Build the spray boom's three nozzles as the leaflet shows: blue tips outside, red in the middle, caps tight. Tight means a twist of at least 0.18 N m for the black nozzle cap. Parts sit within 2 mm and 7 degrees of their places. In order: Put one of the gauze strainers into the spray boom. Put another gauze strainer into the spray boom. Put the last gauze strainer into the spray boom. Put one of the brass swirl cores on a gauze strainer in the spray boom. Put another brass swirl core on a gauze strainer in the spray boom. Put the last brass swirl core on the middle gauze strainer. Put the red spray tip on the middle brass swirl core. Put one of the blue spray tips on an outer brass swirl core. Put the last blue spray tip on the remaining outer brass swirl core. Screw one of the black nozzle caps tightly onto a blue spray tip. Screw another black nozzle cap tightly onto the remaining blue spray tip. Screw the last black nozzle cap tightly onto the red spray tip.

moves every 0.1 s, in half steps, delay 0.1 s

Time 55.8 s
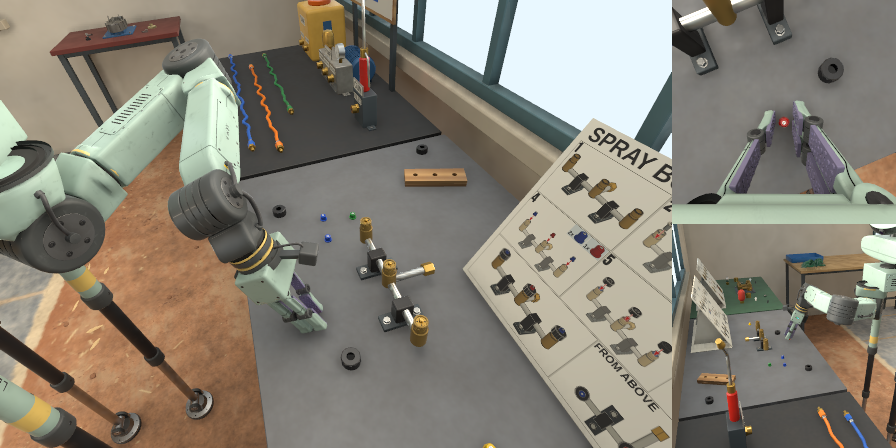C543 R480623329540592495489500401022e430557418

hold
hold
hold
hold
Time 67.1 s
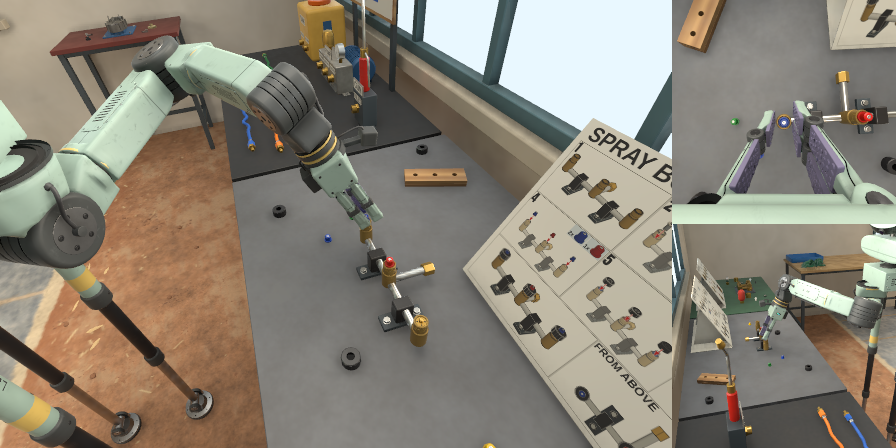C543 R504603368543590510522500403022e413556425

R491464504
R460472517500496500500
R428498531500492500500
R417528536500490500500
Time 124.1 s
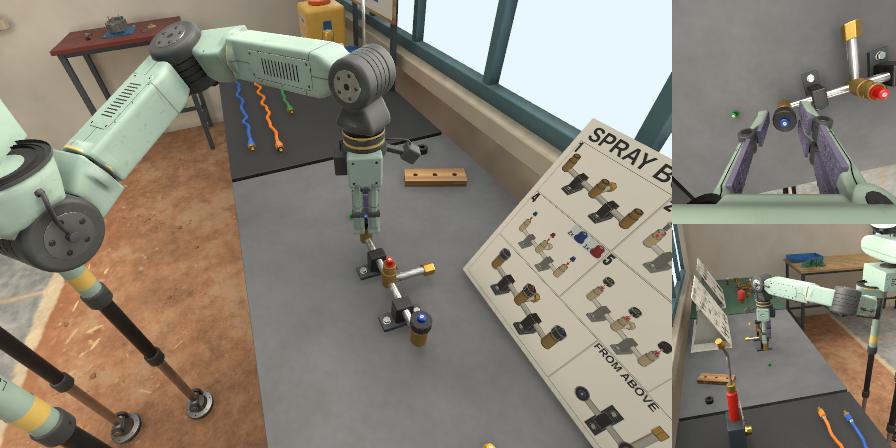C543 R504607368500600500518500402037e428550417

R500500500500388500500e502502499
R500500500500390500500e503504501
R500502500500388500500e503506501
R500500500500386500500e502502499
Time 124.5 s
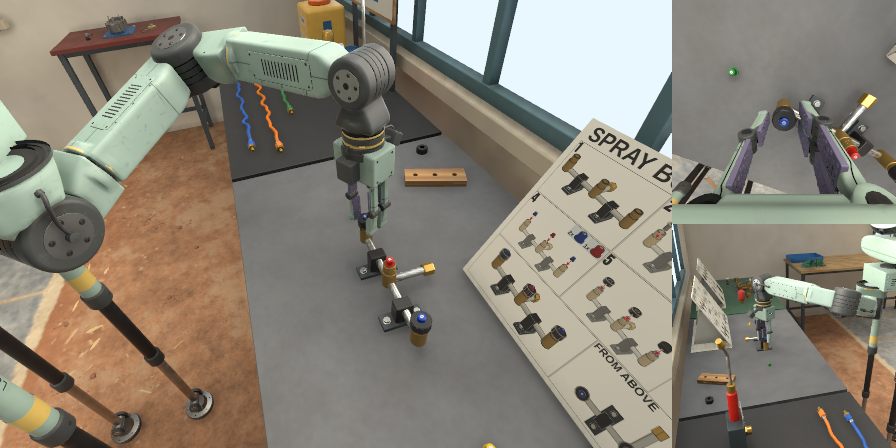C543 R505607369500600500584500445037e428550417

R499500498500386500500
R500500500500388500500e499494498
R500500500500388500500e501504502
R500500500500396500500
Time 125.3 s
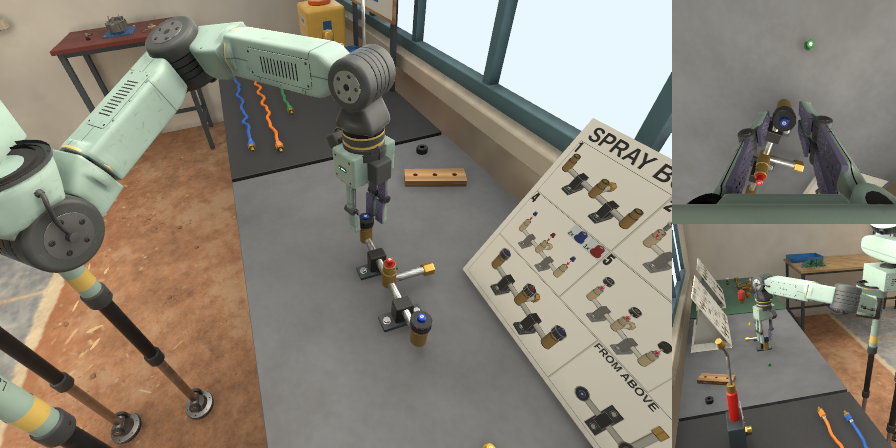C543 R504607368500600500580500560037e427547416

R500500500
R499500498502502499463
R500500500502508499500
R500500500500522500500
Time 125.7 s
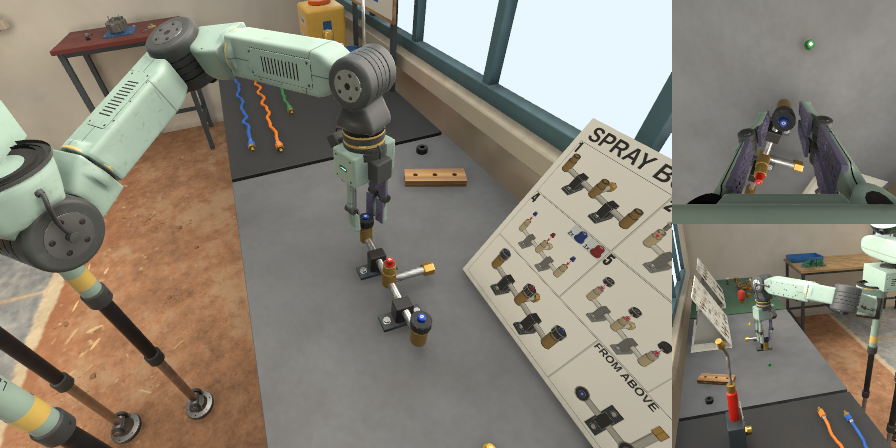C543 R504607368500600500580500560036e428547416

R500500500500556500500
R500500500500590500500
R500500500500608500500e510536509
R500500500500614500500
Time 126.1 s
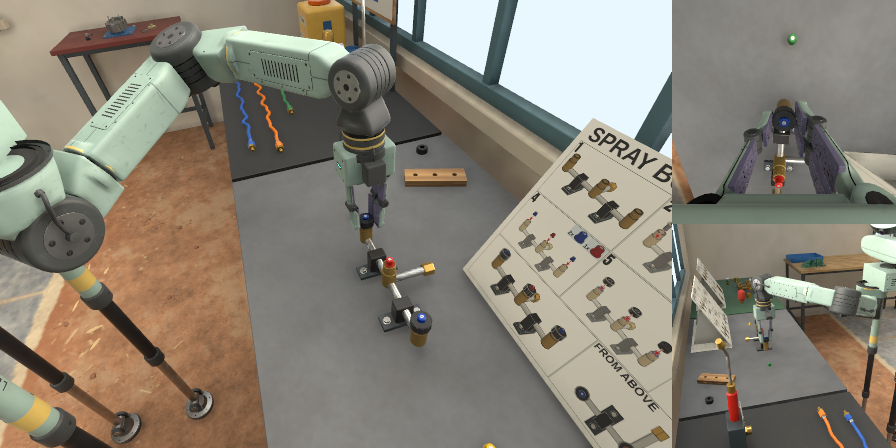C543 R504607368500600500599500516027e429552417

R500500500500614500500
R500500500500612500500
R500500500500614500500
R500500500500612500500
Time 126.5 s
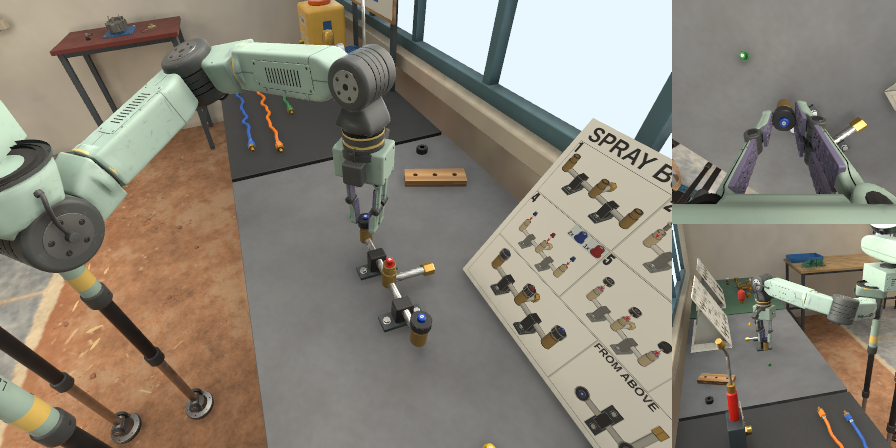C543 R504607368500600500579500438027e430558419

R500500500500612500500
R500500500500612500500e502502499
R500500500500612500500
R500500500500612500500
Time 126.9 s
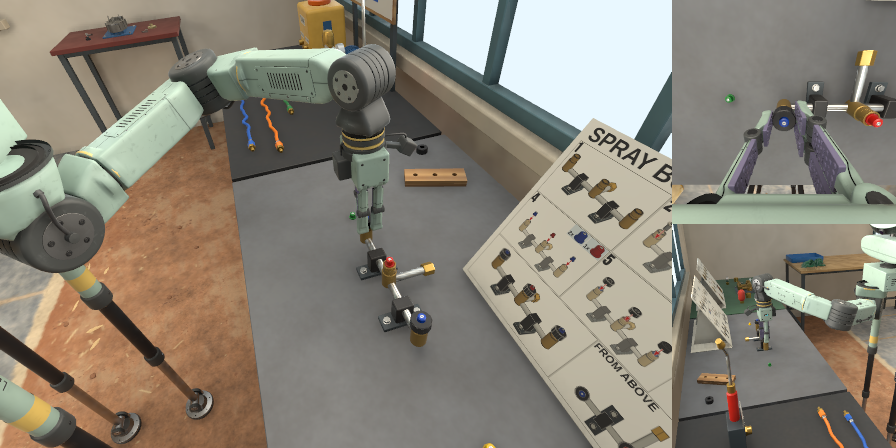C543 R504607368500600500509500400027e431561419

R500500500500612500500e500498500
R500500500500612500500e496488500
R500500500500612500500
R500500500500610500500
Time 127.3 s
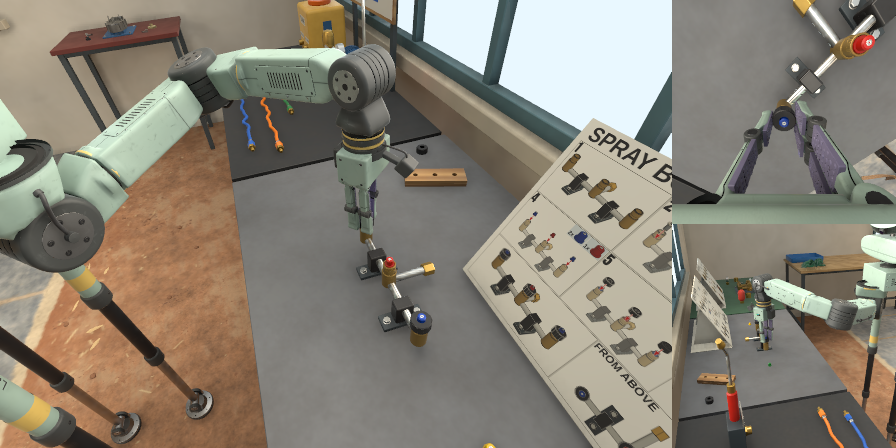C543 R504607368500600500433500426027e431561419

R500500500500612500500e499492498
R500500500500612500500
R500500500500612500500
R500500500500614500500e500500500
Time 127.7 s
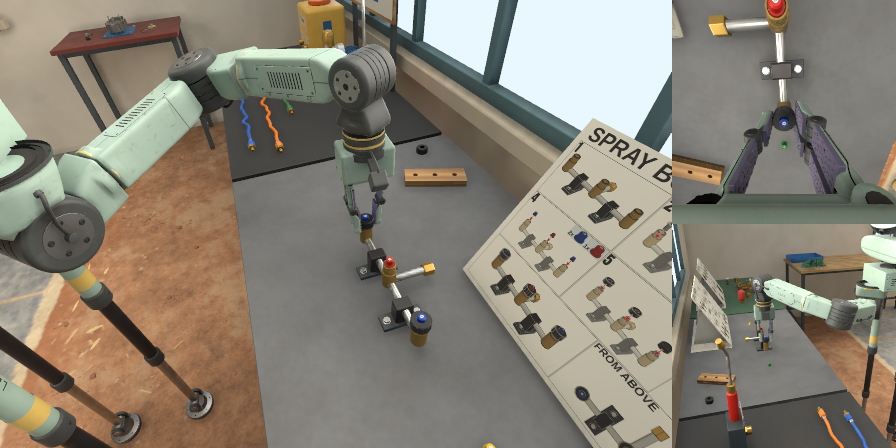C543 R504607368500600500400500498027e431562419

R500500500500614500500e496488500
R500500500500614500500
R500500500500614500500e503508501
R500500500500610500500e497490499
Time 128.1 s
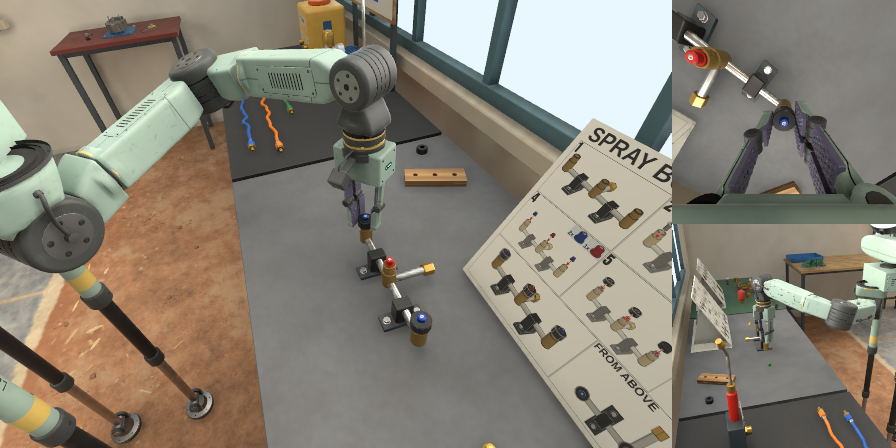C543 R504607368500600500430500572027e431562419

R500500500500614500500
R500500500500612500500
R500500500500612500500
R500500500500604500500
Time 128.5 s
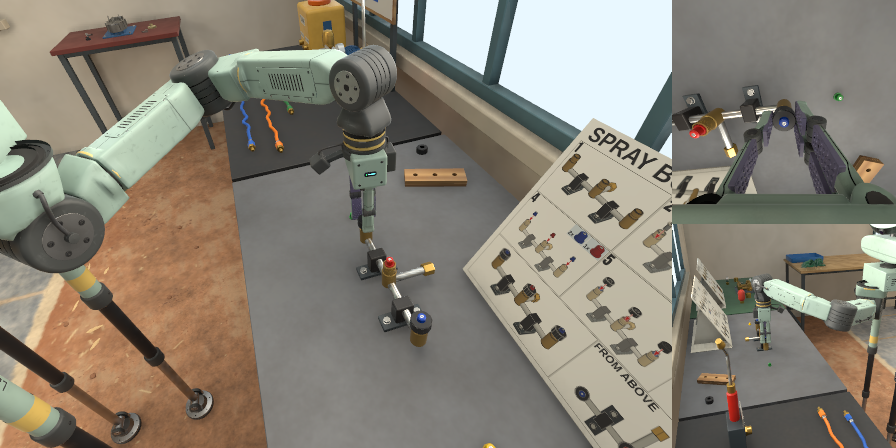C543 R504607368500600500504500600027e432563419

R500500500500568500500
R500500500500526500500
hold
hold
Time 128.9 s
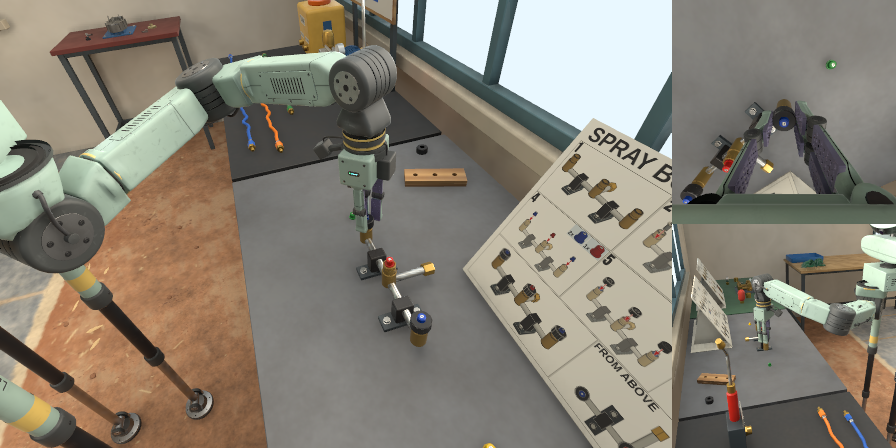C543 R504607368500600500544500590027e432565419

R500500500500492500510
R500500500500478500500
R500500500500442500500
R500500500500408500500
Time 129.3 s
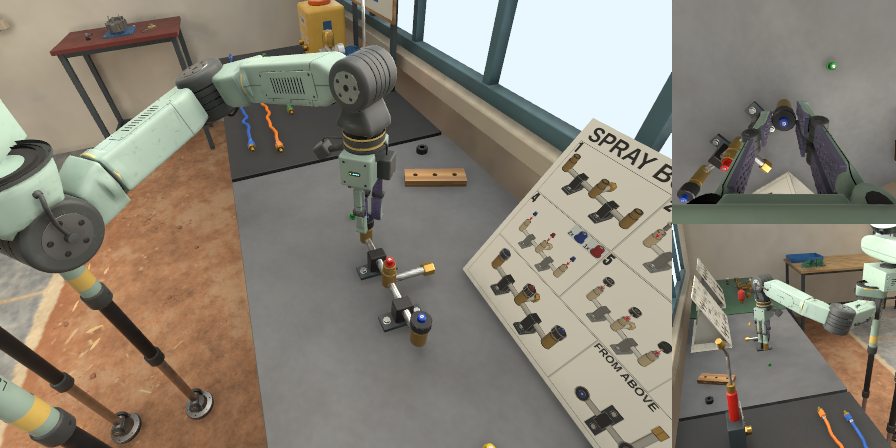C543 R504607368500600500534500594037e432564419

R499500503500390500500
R499500503500386500500
R500500500500388500500e490470498
R502498499500388500500
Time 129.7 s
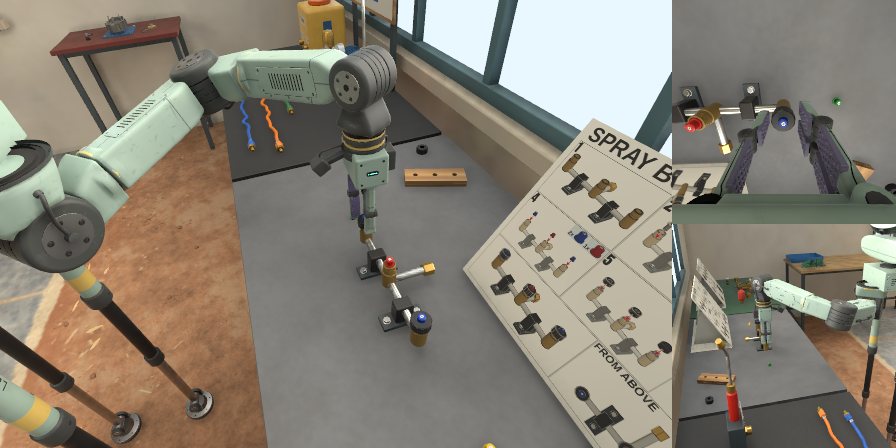C543 R504607369499600500457500590037e431559418

R500498500499386498500
R500500500499386498500
R500500500500388500500
R500500500500390500500
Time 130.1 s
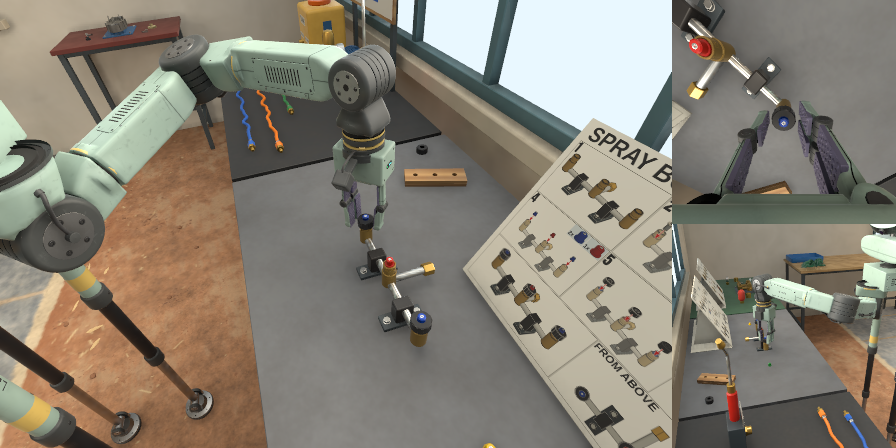C543 R504607368500600500405500530037e429553417

R500500500500388500500
R498500501500386500500e497494499
R500498500500388500500
R500500500500388500500e502510504
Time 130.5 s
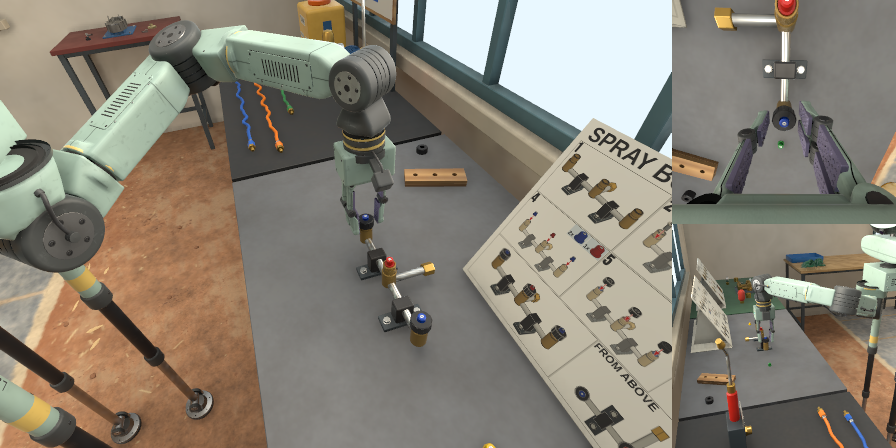C543 R504607368500600500413500451037e428549417

R500500500500386500500
R500502500499388498500e498500501
R500500500500388500500e501506502
R500500500500386500500
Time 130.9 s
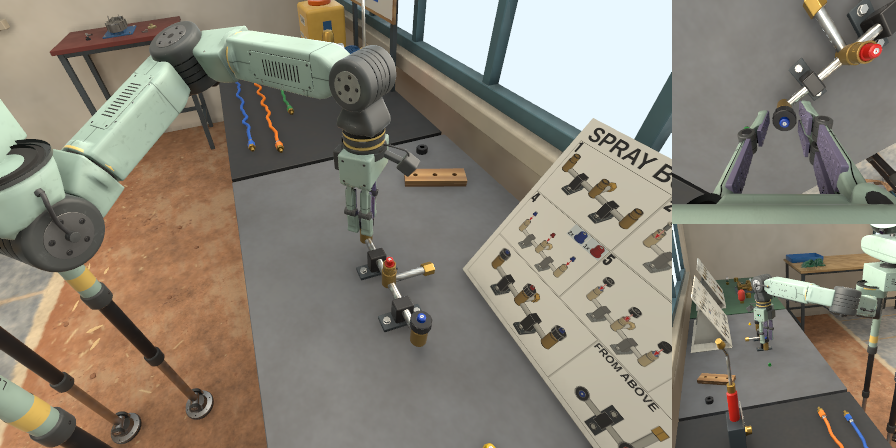C543 R504607369500600500476500403037e428550417

R502500499500388500500e501496497
R500498500500386500500e502502499
R500500500500386500500e501504502
R500500500500388500500e503506501
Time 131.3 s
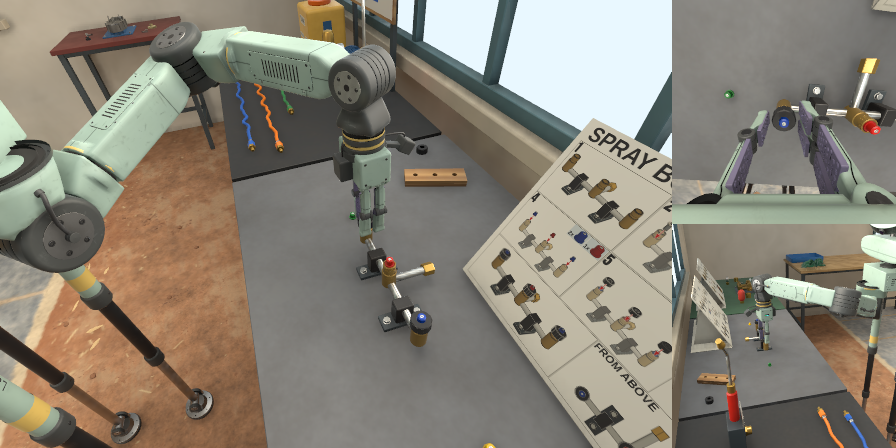C543 R504607368500600500555500417037e428550417

R499500498500386500500
R500500500500386500500e500502500
R500498500500386500500e503506501
R500502500500388500500
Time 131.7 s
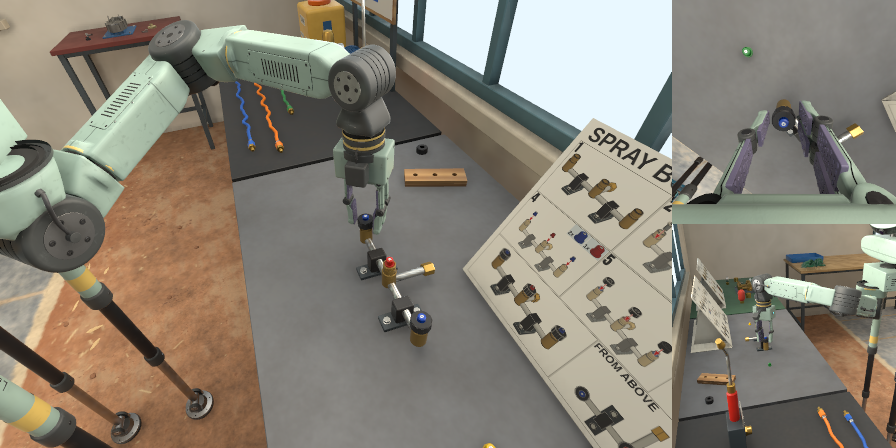C543 R504607368500600500599500483037e428550417

R500500500500388500500
R500500500500394500500
R500500500500432500500
R500500500
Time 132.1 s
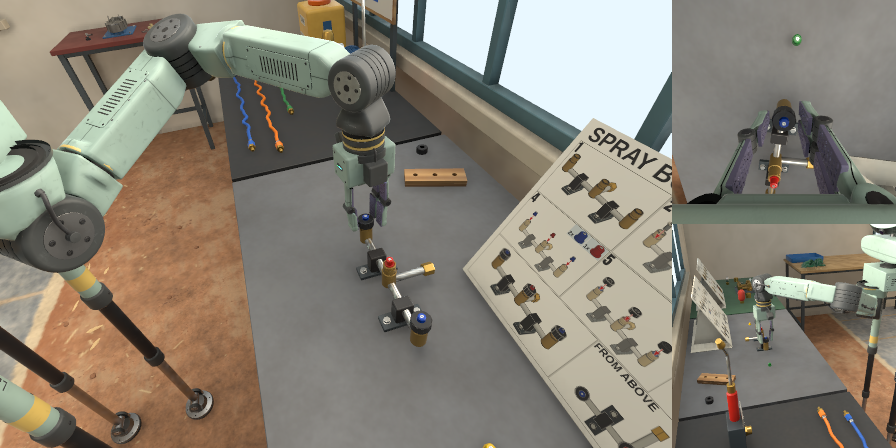C543 R504607368500600500583500556037e427544415

R500500500500496500500
hold
hold
R500500500500508500463
R500500500500522500500
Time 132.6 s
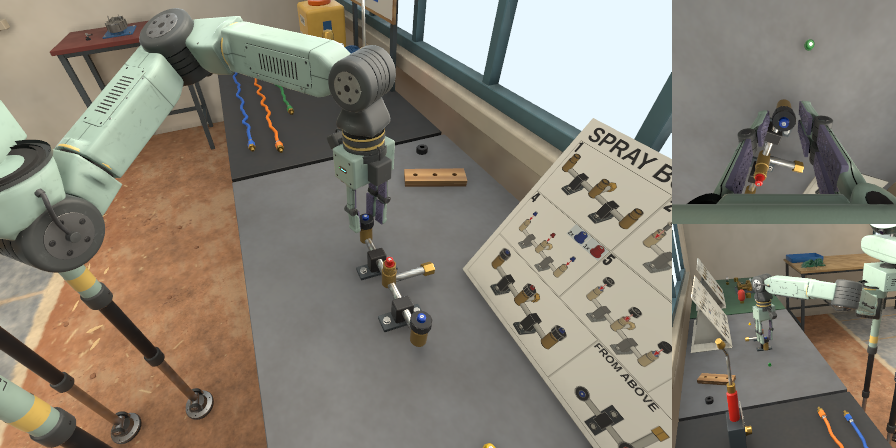C543 R504607368500600500580500560037e427544415

R500500500500554500500e506524508
R500500500500584500500
R500500500500602500500
R500500500500602500500
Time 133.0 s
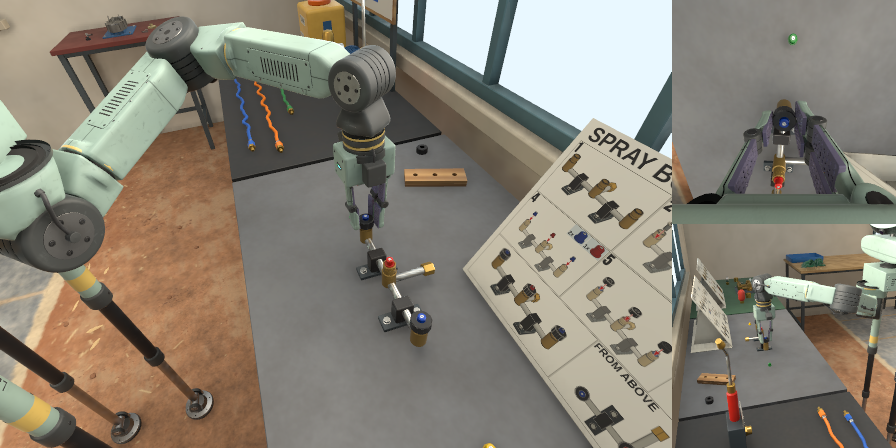C543 R504607368500600500598500519027e428550417

R500500500500604500500
R500500500500606500500
R500500500500604500500
R500500500500602500500
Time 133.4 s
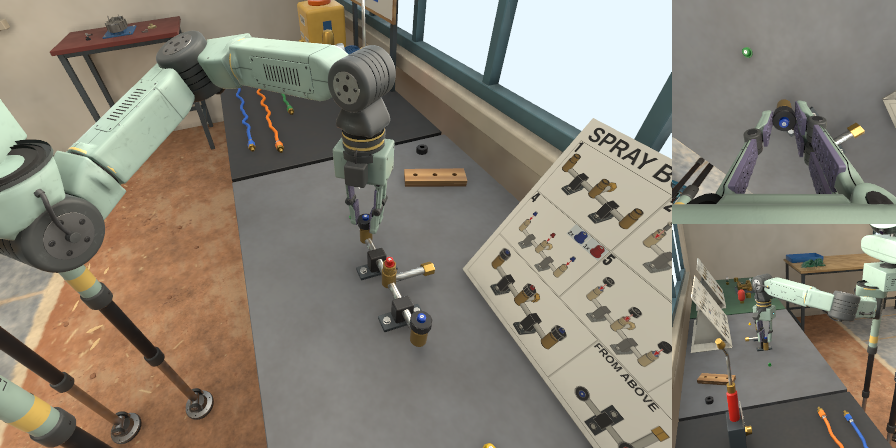C543 R504607368500600500584500445027e429555418

R500500500500602500500e509532505
R500500500500600500500
R500500500500580500500
R500500500500556500500
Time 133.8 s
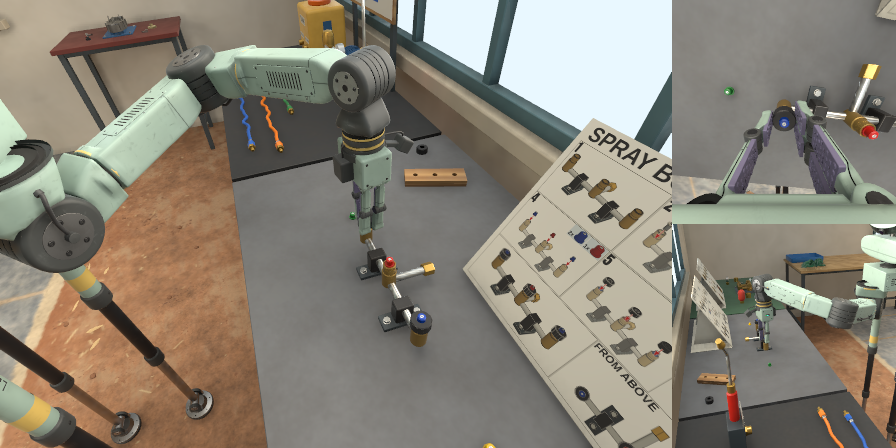C543 R504607368500600500528500404027e431561419

R500500500500530500500
hold
hold
R500500500500502500515
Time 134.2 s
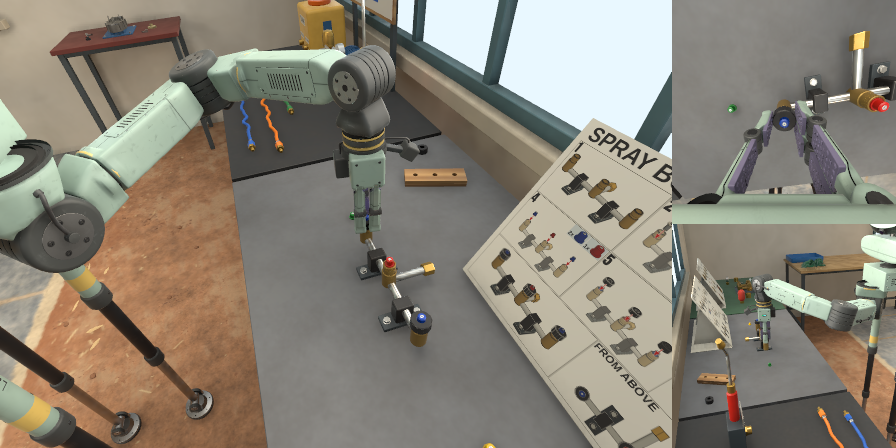C543 R504607369500600500510500401027e431561419

hold
hold
hold
hold
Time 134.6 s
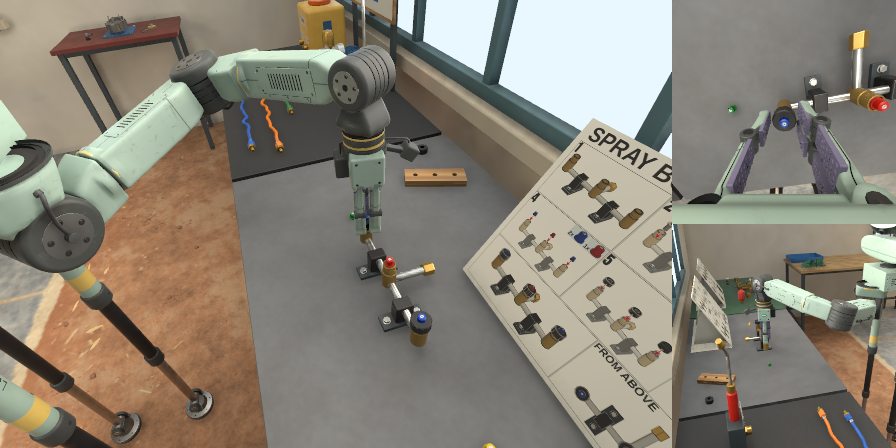C543 R504607368500600500509500400042e431561419

hold
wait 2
R500478500500494500500
R502456504500486500500
R511446530500464500500
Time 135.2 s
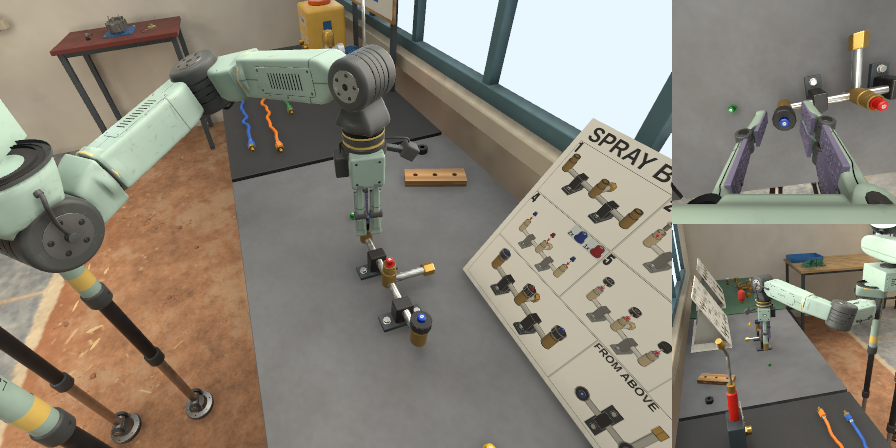C543 R504604369500600500512500401042e431559418

R521452558500442500500
R529468581500432500500
R530482589500432500500
R532492595500430500500
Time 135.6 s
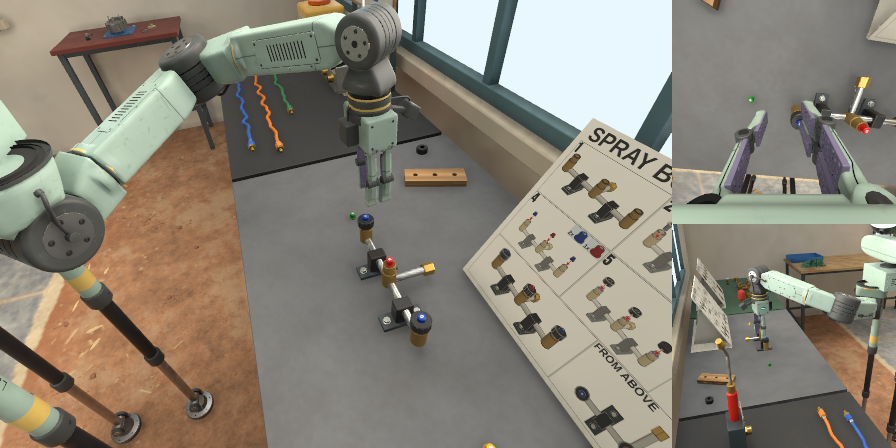C543 R509596382500600500551500414042e428554418

R532498595500432500500
R534500594500432500500
R534500594502432499500
R532498595502430499500
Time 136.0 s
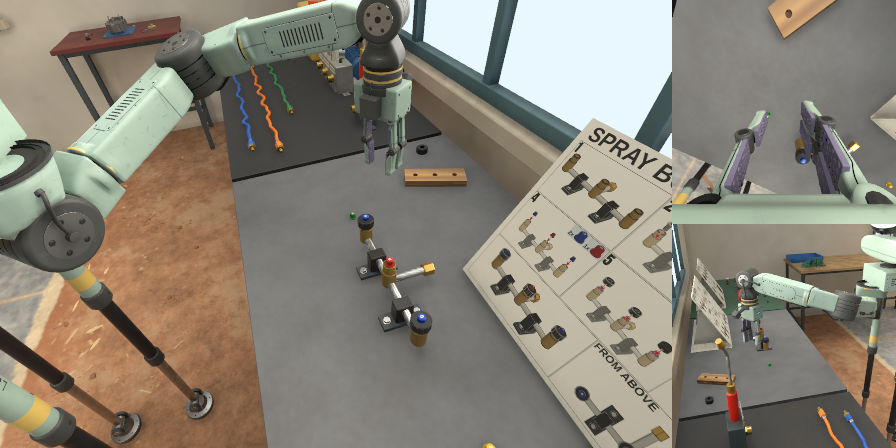C543 R516595401500600499586500449042e429552417

R532498595502430499500
R534500594502432499500
R534500594502432499500
R529500583502440499500
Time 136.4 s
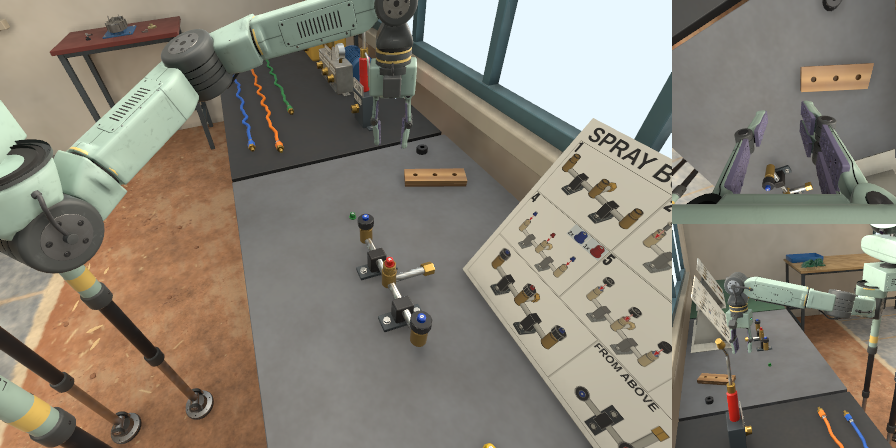C543 R522594422500600499600500497042e436553413

R527500571502448499500
R521500554502466499500
R516500537502482499500
R508502518
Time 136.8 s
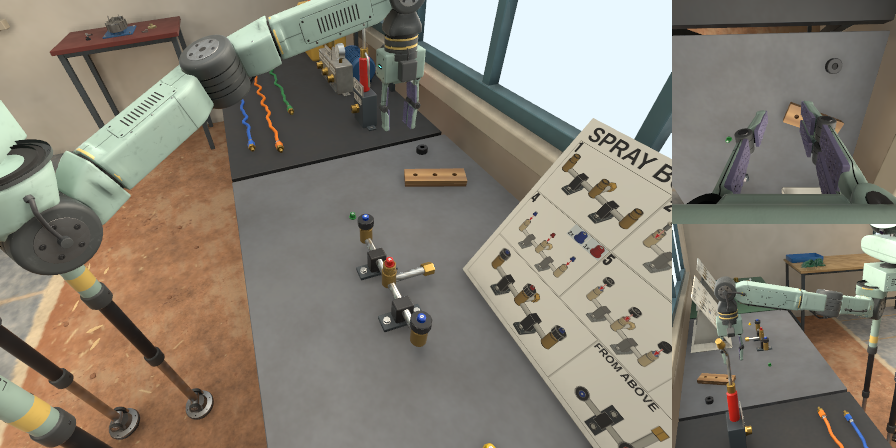C543 R527594435500600498596500530042e445554407

hold
R501500502503500501500
hold
hold
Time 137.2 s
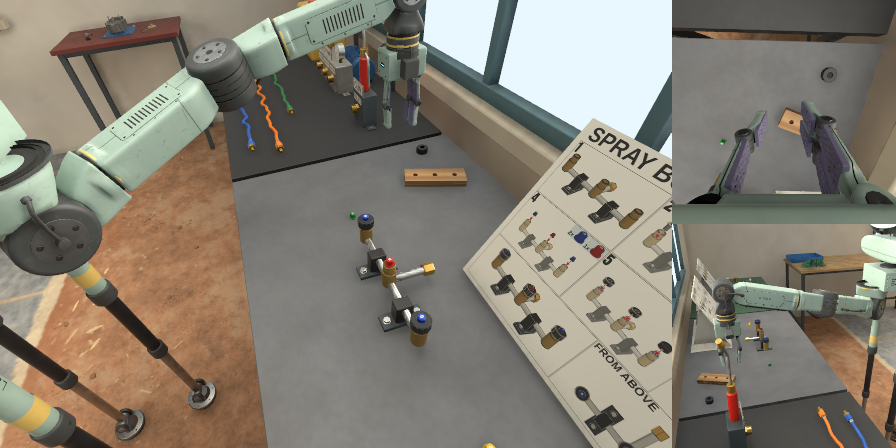C543 R528594437500600500595500531042e446554406

B501501500
B508505500
B522512500
R503504501 B535519500
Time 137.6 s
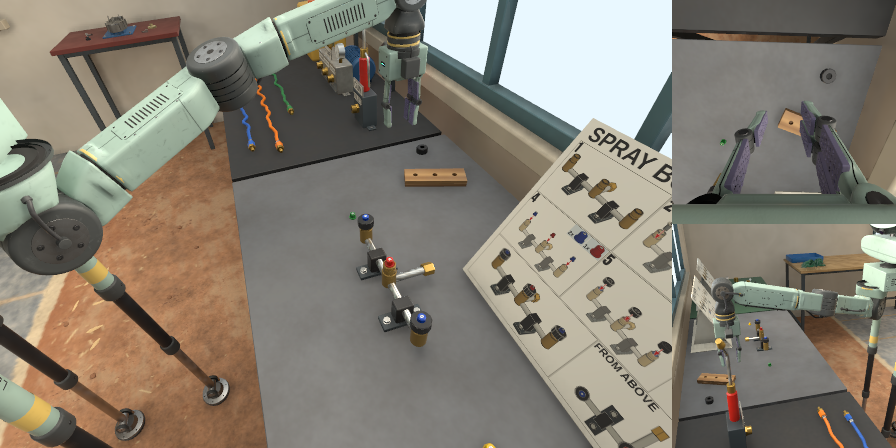C543 R529593438500600500595500531042e449554409

B543524500
B542523500
B535519500
B519511500
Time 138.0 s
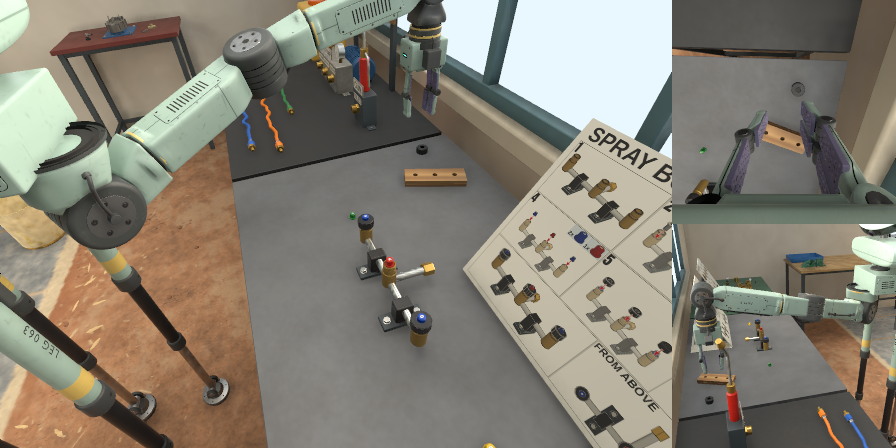C543 R544594452500600500595500531042e463554422

hold
hold
hold
hold
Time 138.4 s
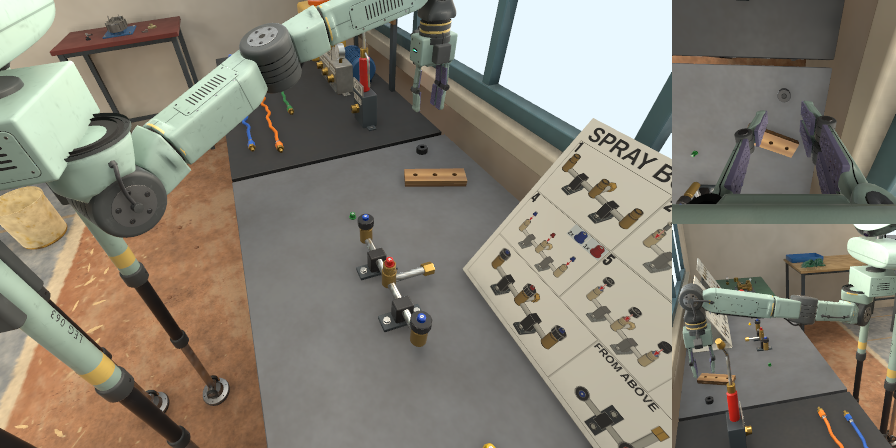C543 R546594454500600500595500531042e464554423

hold
hold
hold
hold
R500518500
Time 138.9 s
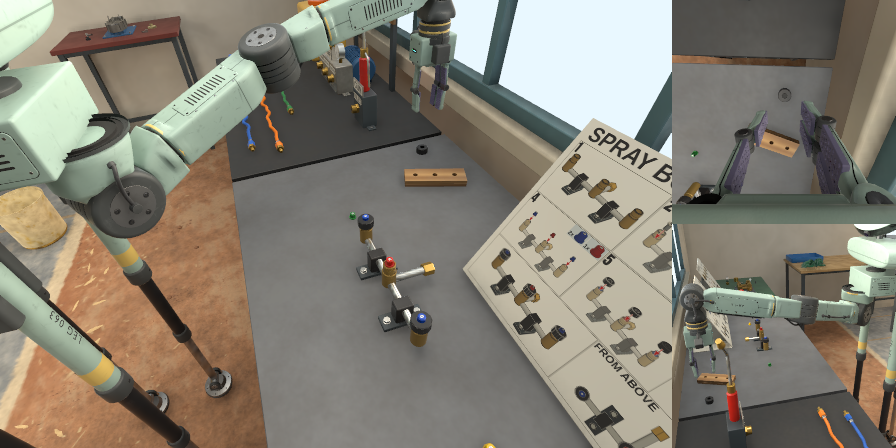C543 R546594454500600500595500531042e464554423

R500538500500496500500
R501562502500486500500
R501576502500480500500
R500576500500478500500
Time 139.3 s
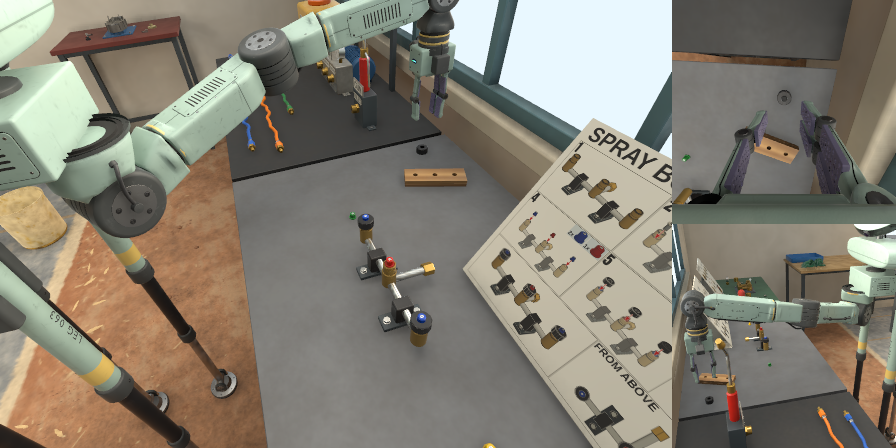C543 R546603454500600500593500537042e462559427

R500566500500480500500
R500546500500488500500
R500534500
R500516500
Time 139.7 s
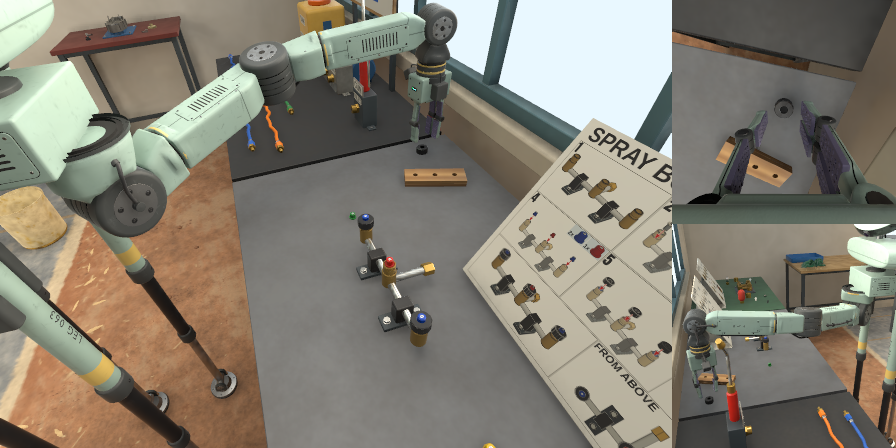C543 R546616454499600500588501547042e460564430

hold
hold
hold
R500516500499498498500
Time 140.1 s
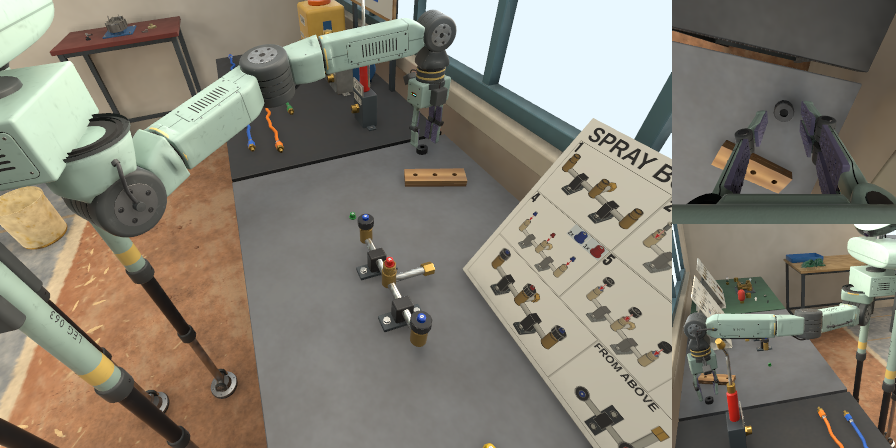C543 R546617454499600500588501547042e460564430

R500532500
R498534501
R500524500
hold
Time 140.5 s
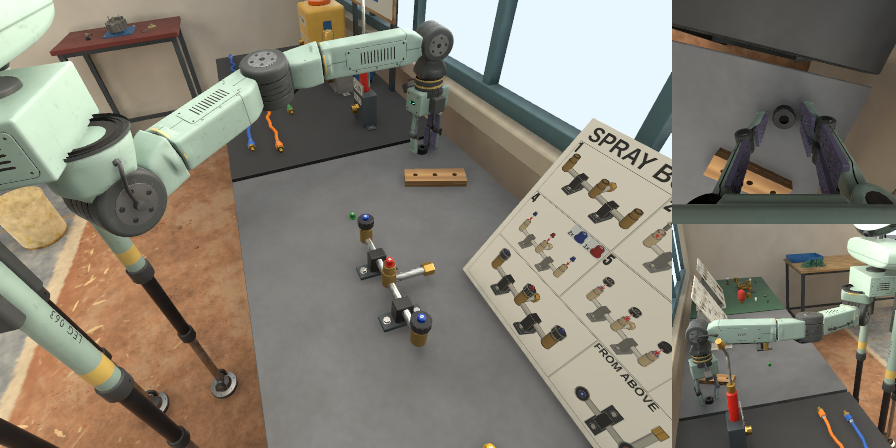C543 R546623454500600500588500548042e459567431

hold
hold
R500500500500500500460
R500500500500500500460
R500500500500500500460
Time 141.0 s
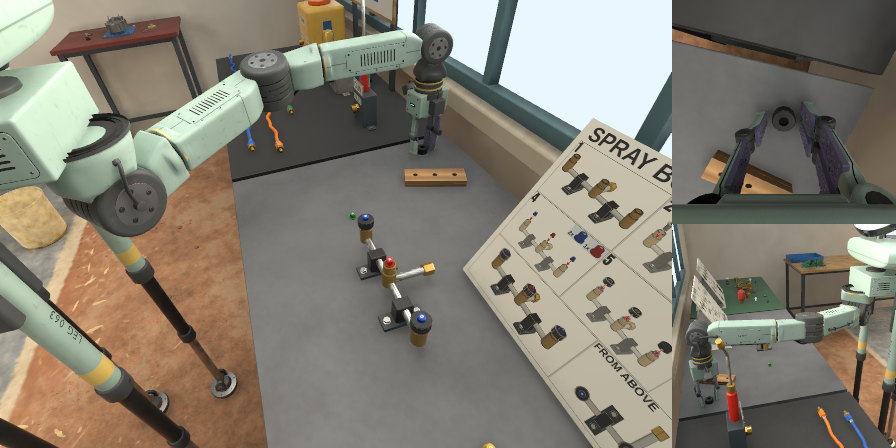C543 R546624454500600500588500548037e459567431

R500500500500500500463
hold
hold
hold
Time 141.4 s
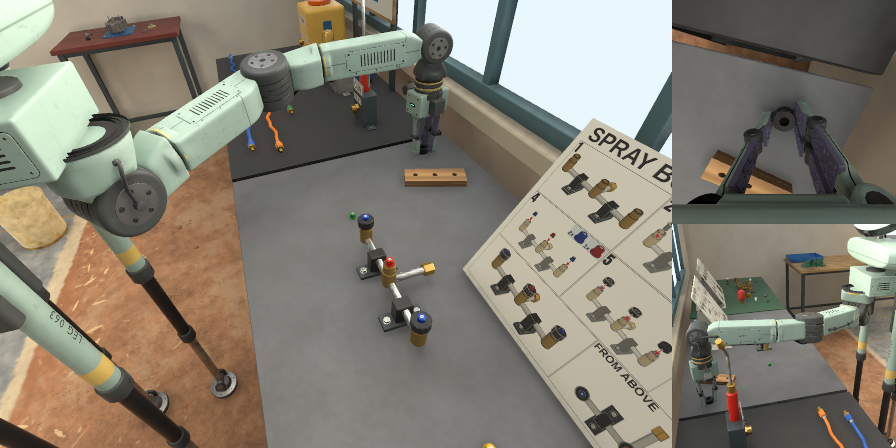C543 R546624454500600500588500548027e459567431

hold
R500482491500502500500
R499466478
R497460449502506499500
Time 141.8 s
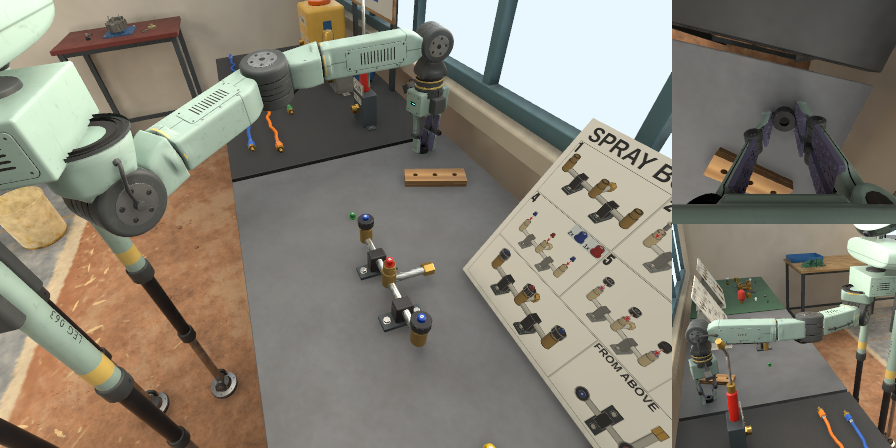C543 R546620452500600500588500547027e458565431

R494466420500510500500
R494470400500514500500
R495472398498514501500
R493476398499512503500
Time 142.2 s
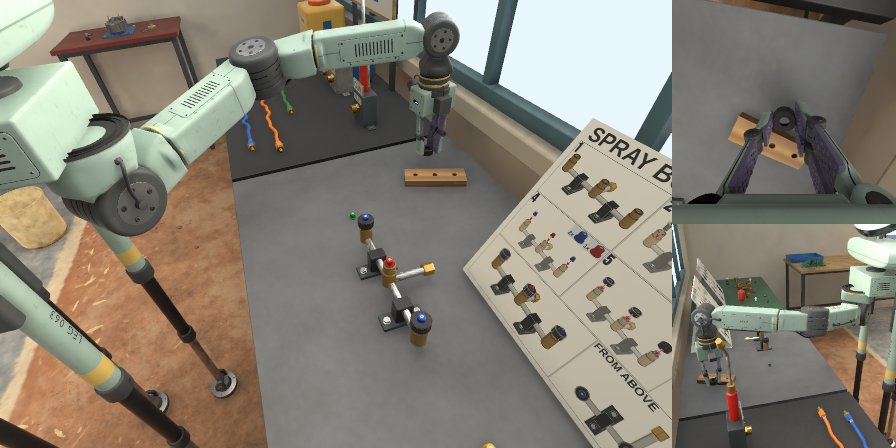C543 R545614433501600501592499539027e455560433

R491478399498512501500
R489478398498512501500
R486480402498512501500
R480480399498514501500
